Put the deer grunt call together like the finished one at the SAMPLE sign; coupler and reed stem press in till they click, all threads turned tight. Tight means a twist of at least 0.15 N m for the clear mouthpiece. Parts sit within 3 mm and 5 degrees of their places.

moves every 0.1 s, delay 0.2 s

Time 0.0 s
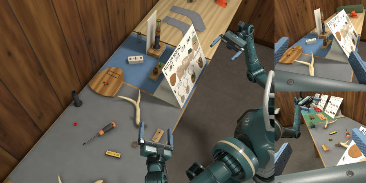C555 R601709456429507430430487570110e673769472 L519716362506508600593536492110e539783301

hold
R500499500 L500498500
R500495500e500495500 L500495500e500495500
R500489500e500489500 L500489500e501489500
R500484500e500483500 L500484500e501484500
R500480500e500480500 L500480500e500480500
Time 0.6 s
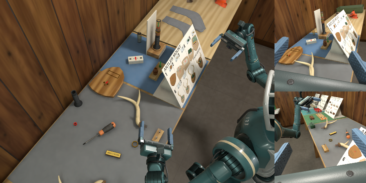C555 R601707456429507430430487570110e673767472 L519714362506508600593535492110e539780301

R500475500e499476501 L500476500e498476499
R500474500e499475501 L500474500e497475499
R500476500e499477501 L500476500e498477499
R500480500e500480500 L500480500e500480500
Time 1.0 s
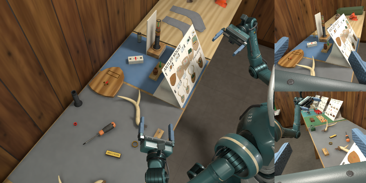C555 R601697456429507430430487570110e673757473 L519704362506508600593536492110e538770301

R500481500e500481500 L500481500e501481500
R500480500e500480500 L500480500e500480500
R500480500e500480500 L500480500e500480500
R500481500e501481500 L500481500e501481501
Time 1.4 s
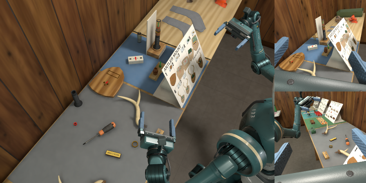C555 R601688456429507430430487570110e672748473 L519695362506508600593536492110e538761300

R500481500e501480500 L500480500e501480501
R500479500e500479500 L500479500e500479500
R500479500e500479500 L500479500e500479500
R500479500e500479500 L500479500e500479500
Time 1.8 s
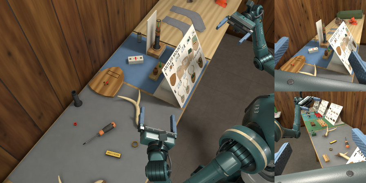C555 R601679456429507430430487570110e673739473 L519686362506508600593536492110e538752301

R500479500e500479500 L500479500e500479500
R500480500e500480500 L500480500e501480500
R500479500e500479500 L500479500e500479500
R500479500e500480500 L500479500e500480500
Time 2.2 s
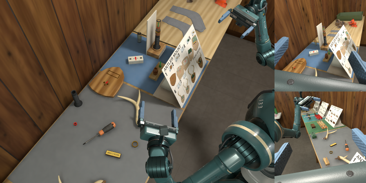C555 R601670456429507430430487570110e673730473 L519677362506508600593536492110e538743301

R500480500e500480500 L500480500e500480500
R500481500e500480500 L500481500e500481500
R500482500e500482499 L500483500e501482501
R500486500e502485498 L500486500e503486502
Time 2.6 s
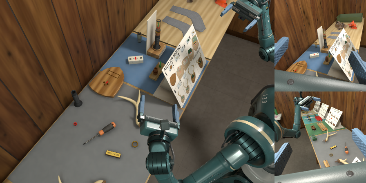C555 R601660456429507430430487570110e673721473 L519667362506508600593536492110e538735300

R500492500e502491498 L500492500e503491502
L500497500
hold
hold
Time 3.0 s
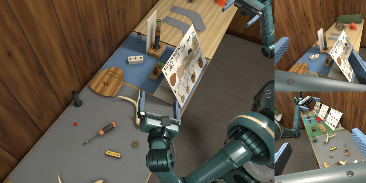C555 R601657456429507430430487570110e673717472 L519664362506508600593536492110e539731301

hold
hold
B501500501
B507497504
B517493510
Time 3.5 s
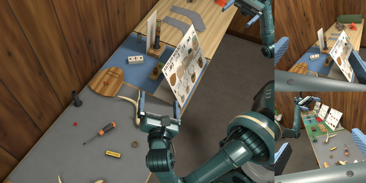C555 R601657456429507430430487570110e673717472 L519664362506508600593536492110e539731301

B529489516
B539486522
B547483527
B553480532
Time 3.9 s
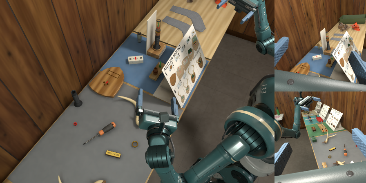C555 R593657465432507427427487567110e664717485 L515664367502508600593536496110e538731308

B558478534
B561478536
B562478536
B561478536
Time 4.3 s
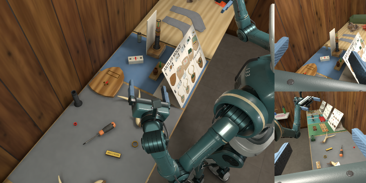C555 R574657484440507421421487559110e643717510 L506664379491508599593536505110e535731322

B558479534
B552481531
B545483526
B537486521
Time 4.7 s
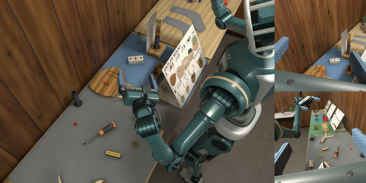C555 R552657502448507415415487551110e618717534 L496664390481508598592536515110e531730336

B527490516
B516494510
hold
hold
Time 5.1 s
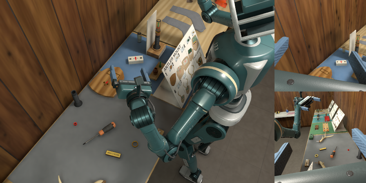C555 R541657510453507412412487546110e605717545 L490664395476508597591535519110e528730342

hold
hold
hold
hold
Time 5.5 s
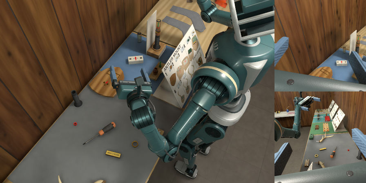C555 R541657509452507412412487546110e605717545 L490664394476508597591536519110e528730342

hold
R500504497502500499500 L495506502500499499500
R500510494506499498460 L489513506499498498460
R501518490511498497460 L480524512499496496460
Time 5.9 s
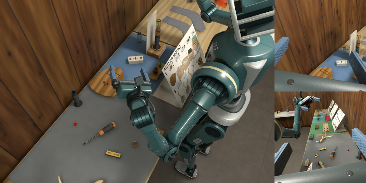C555 R541658508453509412412487546110e605717545 L489666395475508597592535520110e528731343

R501524486515497496460 L473534516499494494460
R501529483517496495460 L468540518499493493460
R502530483517496495466 L467541518498492493500
R502528488517494494500 L469539516498492494500
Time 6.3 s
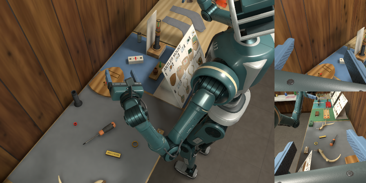C555 R542669502458531415409483538079e606715547 L477680402468512594592527528078e532737346

R503524494516492494500 L472536514499492495500
R503520500514489494500e497483505 L476531512499493495500
R503517504512487494500e500476508 L480527510499493496500
R504515508511486494500e501472509 L482525509499493496500
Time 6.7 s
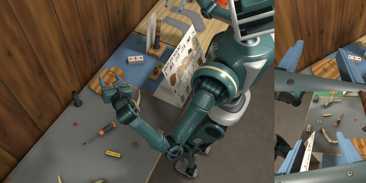C555 R543678499471551419404484524058e604710548 L467693408460516590591521536060e536742349

R504514509511485493500e500472507 L483525509499493496500
R504514509511485493500e496472504 L483525509499493496500
R503514508511486494500e497472503 L482525509499493497500
R503514509511486494500e495472501 L483526509499493497500
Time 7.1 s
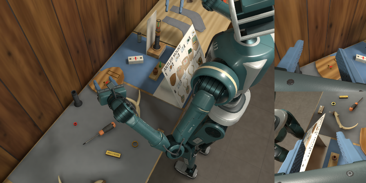C555 R544686503497567426400493497058e604698551 L459706412452520585587516546060e538745351

R504514510511486493500e494474499 L483525509499494496500
R503514510511486493500e492475498 L483525509499494496500
R503514509512485494500e496467497 L483525508499493497500
R503513509511486494500e497460496 L484524508499493497500
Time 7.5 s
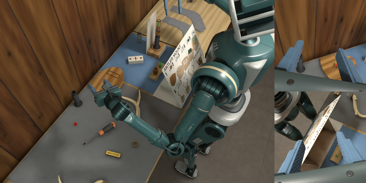C555 R546691507516577438402503479058e601687550 L452715416446524581584513553060e539748355

R503511509510488494500e499460494 L485522508500494496500
R502509508508491496500e499470494 L488516506500496497500
R501506505505494498500e498482495 L493511503500497499500
R500503502502497499500e498492497 L497505501
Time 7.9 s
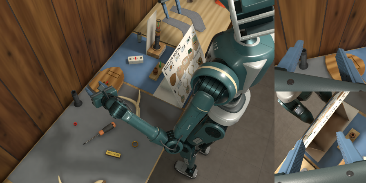C555 R547696511533583454409515462058e601671548 L446724419440527576580509559060e539750359

hold
L500500500
hold
R500501500 L500501500
R496506496501502500500e501497499 L498504502499499499500
R491513491502505501500e499494498 L495509504499498498500
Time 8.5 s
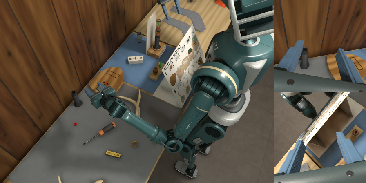C555 R547697512535583456410517460058e600669548 L445726420439527575579510561060e539750359

R483523484504509502500e496499497 L491515507500496498500
R476534478505513504500e492506497 L487522510500495497500
R473540474505515504500e489511496 L485526513500495496500
R471542473505515504500e489512495 L485527513499494497500
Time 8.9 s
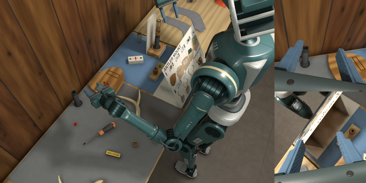C555 R542705506529586457406516470058e598669546 L442731422437529572577508564060e539752363

R472543474505515505500e486516494 L485528512499493497500
R474544477506514505500e487518494 L485528511499494496500
R481547487506509505500e491517496 L484527510499494496500
R489551497506503505500 L482526508500493497500
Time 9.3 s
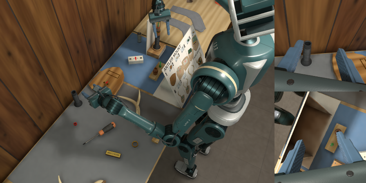C555 R530723495514590459401512492058e592676544 L435743428432533566571505570060e538754370

R496554505506498505500 L482525505500493497500
R500555510505496505500 L482525504499494496500
R502553513505495505500 L482523504499494497500
R502549513506495505500 L483522504499494497500
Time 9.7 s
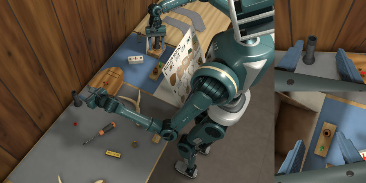C555 R526745494507594467400506495058e591685544 L428754431428537559564502577060e535754377

R501537509505496503500 L488517503499496498500
R501524505503497502500 L492510501500497499500
R501511502 L496505500
R500503501
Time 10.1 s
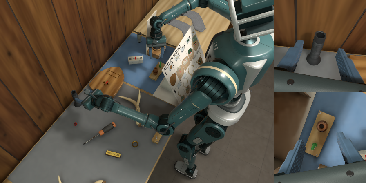C555 R527764499504596474401501489058e591692544 L421762432426540554559501581060e533753382

hold
hold
R500506498500500500491 L498505502500500500492
R500514497 L494511506
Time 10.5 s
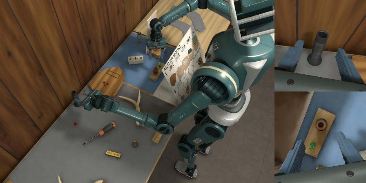C555 R527766499503597474401500488058e591692544 L420763432425540553558500582060e532753382

R499525494 L490519510
R499532492 L486524514
R500533492 L483522515
R500530493e494513492 L481516515
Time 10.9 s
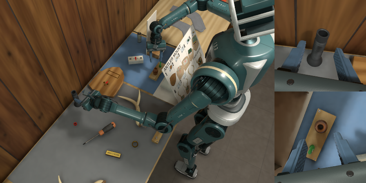C555 R527773497503597474401500488049e589697541 L417769435425540553558500581052e529751386

R500527493 L481513514
R501524493 L482511513
R501518496 L486508510
R501511497 L490505507
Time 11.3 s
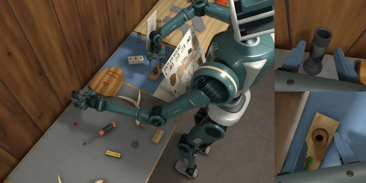C555 R527786494503597474401500488049e587703538 L409776442425540553558500582052e520744392

R500505498
R500502499
hold
R500500501500500500460 L500500500500500499460
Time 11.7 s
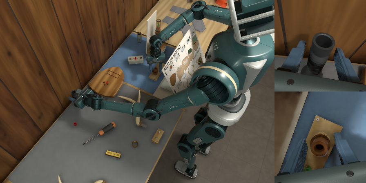C555 R527790493503597474401500488049e587705537 L406778444425540553558500582052e517741395

R500500501500500500460 L500500500500500499460
R500500500500500500460 L500500500500500500460
R500500500500500500462 L500501500500500500463
hold
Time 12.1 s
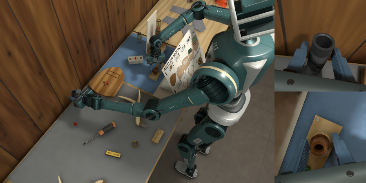C555 R527790493503597474401500488033e587705537 L406778444425541553558500582031e517741395

hold
hold
hold
R500495500 L500497500
R500489500 L500492500
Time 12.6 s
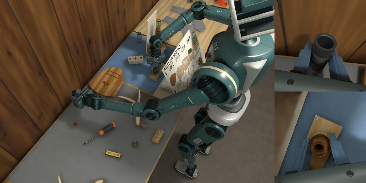C555 R527790493503597474401500488032e587705537 L406778444425541553558500582030e517741395

R499481500500502500500 L502484501500501501500
R498476500500503500500 L507480505500504500500e507506497
R495474501500506500500 L517480512500508500500
R492477501500510500500 L527483519500513500500
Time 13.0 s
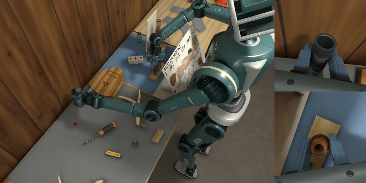C555 R526782493502597474400500491032e587701539 L408771446428541556561500579030e519742394

R490479502500513500500 L534486524500516500500
R489481503500515500500 L537488526501518500500
R488481503500515500500 L539489527501519500500
R488481502500515500500 L540489527500520500500e507505495
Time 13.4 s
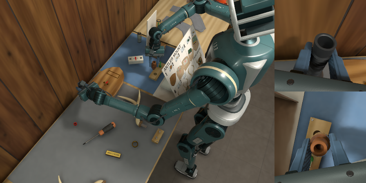C555 R523774494498597475400500509032e588696540 L421766455440541569576500565030e523747389

R488481502500515500500 L540489527500520501500
R488482503500515500500 L540489527501519500500
R488482503500515500500 L540489527501519500500
R489482503500515500500 L540489526500519500500
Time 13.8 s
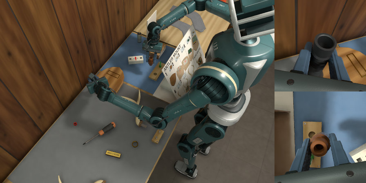C555 R517766495492597476405500531032e587691540 L438761466462541583591500542030e526749387

R489481503500515500500 L541490526500520500500e500500505
R489481503500515500500 L541490525501520500500
R489483503500515500500 L540492525501519500500
R490487503500515500500 L539497524500518500500
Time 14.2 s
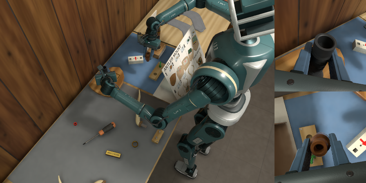C555 R512758497487597478414500552032e586687540 L456757477487541590599500514030e526749389

R491492503500516501500 L538505523500518499500
R493498503500517501500e498491498 L537513521500519499500
R494501502500518500500e497493497 L536518520500519500500
R494502502500519500500 L535521520500518500500
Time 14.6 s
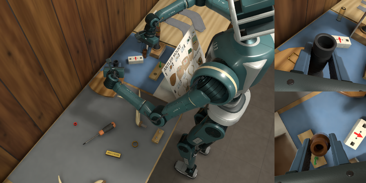C555 R509754498481597482429500571032e585683539 L473759486512541591599499487030e526748393

R494503502500519500500 L535521520500517500500
R495503503500518500500 L535521520500517500500e502498522
R494503502500518500500 L533521518500517500500
R492503500500519500500 L529519515500515500500
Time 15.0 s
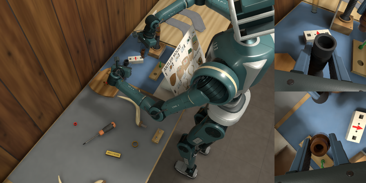C555 R506755499477597488455500589032e584682538 L490769496538540583591500458030e526748400

R487504498501519500500 L520516510500510500500
R484505496500518500500 L512513506500506500500
R482506494500517500500 L505511502
R482506494500516500500 L501509501
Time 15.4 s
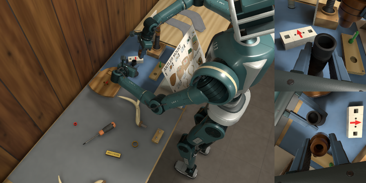C555 R501757498475597494478500598032e580682533 L498775499549540577584500446030e526746407

R486504494500512500500 L500507500
R492503496500508500500 L500504500
hold
R499501500
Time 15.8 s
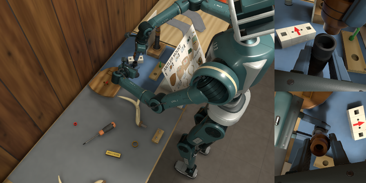C555 R495759496474597499496500600032e575684527 L498778500549540577584500446030e526746408

hold
hold
R498501499
R497504498
R498507498
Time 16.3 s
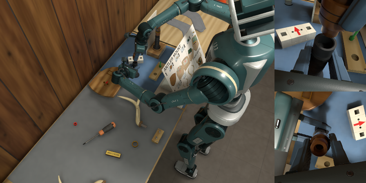C555 R494759496474597499497500600032e574684526 L498778500549540577584500446030e526746408

R499510499
R499512500
R499513500
R499512500
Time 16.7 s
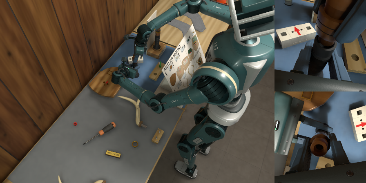C555 R494763495474597499497500600032e573686525 L498778500549540577584500446030e526746408

R499511500
R500511501
R500513501
R500514501
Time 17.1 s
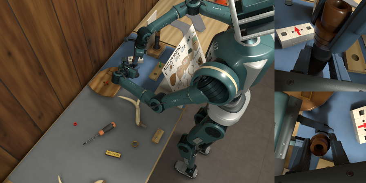C555 R494765495474596499497500600032e573688524 L498778500549540577584500446030e526745408

hold
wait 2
R500506501
R500502501
R500499501
